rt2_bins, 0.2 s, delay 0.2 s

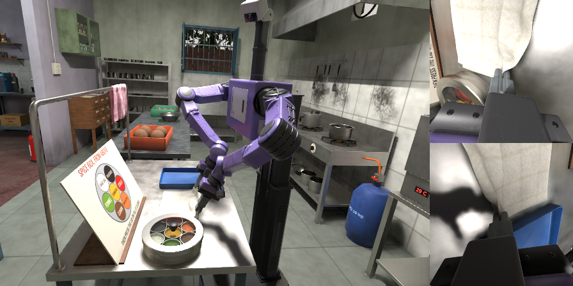R 313 17 45, 45 -7 -89, 88 -15 45, 2. L 345 209 44, 44 -8 -89, -88 14 -45, 2. Base. Camera 534 1031 573, -27 -92 -28, -96 26 6

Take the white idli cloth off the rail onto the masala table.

0 121 129 125 128 127 128 246 122 129 125 128 126 126 246 128 128 128
